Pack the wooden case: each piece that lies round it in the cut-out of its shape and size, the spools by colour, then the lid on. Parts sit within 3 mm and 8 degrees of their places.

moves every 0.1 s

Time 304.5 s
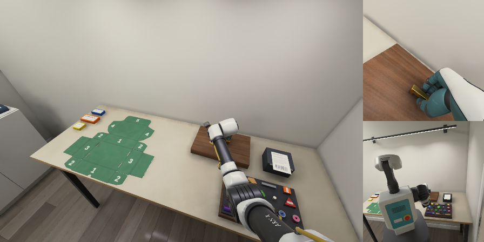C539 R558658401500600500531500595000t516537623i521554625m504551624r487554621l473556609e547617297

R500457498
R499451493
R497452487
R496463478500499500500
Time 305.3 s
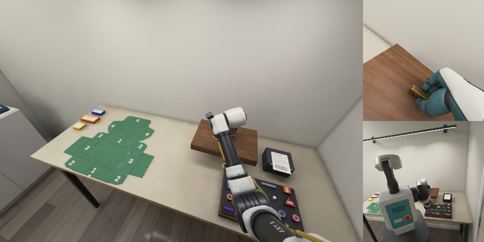C539 R556636389500600500531500595000t516537624i521553625m504551624r488554621l473556609e551620293

hold
R499497499
R499496499500499500500
hold
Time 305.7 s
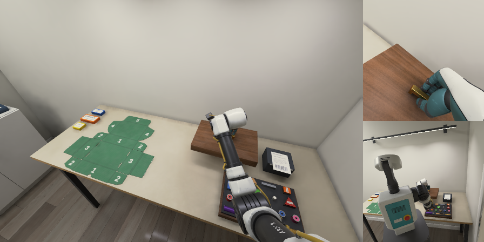C539 R556636389500600500530500595000t516537624i521554625m504551624r488554621l473556609e551621292

hold
B497499500
B489497500
B478495500
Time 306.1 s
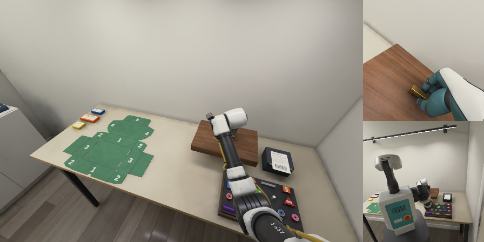C539 R557636388500600500530500595000t516537624i521554625m504551624r488554621l473556609e552621291

B466492501
B455489501
B447486501
B441485501
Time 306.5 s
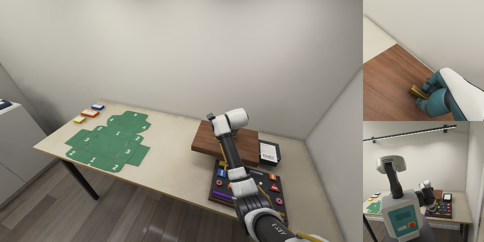C539 R557636387500600500530500595000t516537624i521553625m504551624r488554621l473556609e553621290

R499498500 B439485501
B438485501
B441486501
B446486501
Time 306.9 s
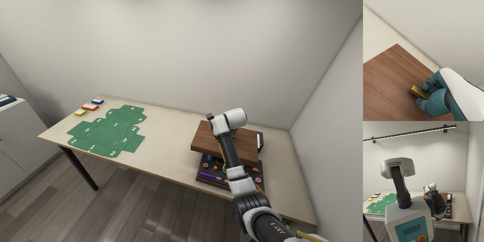C539 R556636389500600500530500595000t516537624i521553625m504551624r488554621l473556609e550621295

B454488501
B462490501
B473494501
B485497500
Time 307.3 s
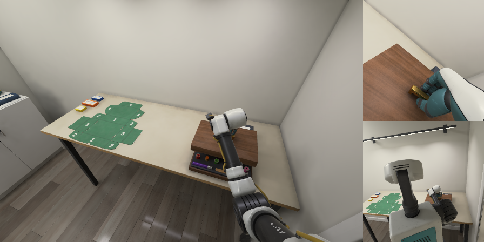C538 R556636389500600500530500595000t516537624i521553625m504551624r488554621l473556609e550621295

hold
Rt499519493m501497499r500496498l501499500
hold
hold
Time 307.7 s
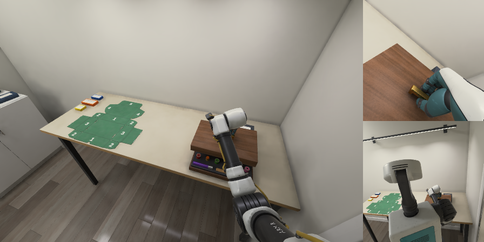C539 R556636389500600500530500595000t516537624i521553625m505551624r487554621l473556609e551621292

hold
hold
hold
hold
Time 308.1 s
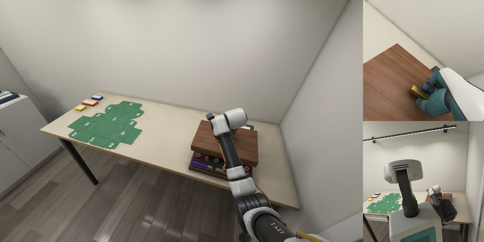C539 R556636389500600500530500595000t516537624i521553625m505551624r487554621l473556609e551621292

hold
hold
R498496492
R497495484500499501500
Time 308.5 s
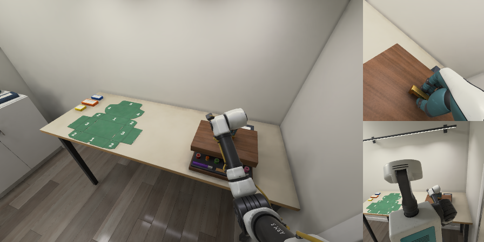C539 R556636387500600500530500595000t516537624i521554625m505551624r487554621l473556609e551621291

R495496475
R494500471499498501500
R494510474499498501500
R495517483499499501500
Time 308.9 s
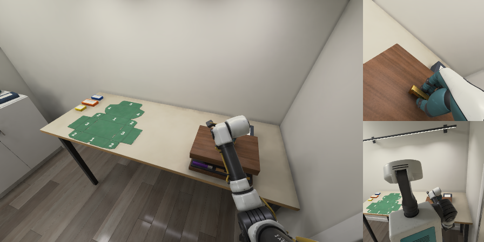C539 R554639378498600499528501596000t515537624i521553625m505551624r487554621l473556609e554625284

R497518492
R499513497
R500506499
hold
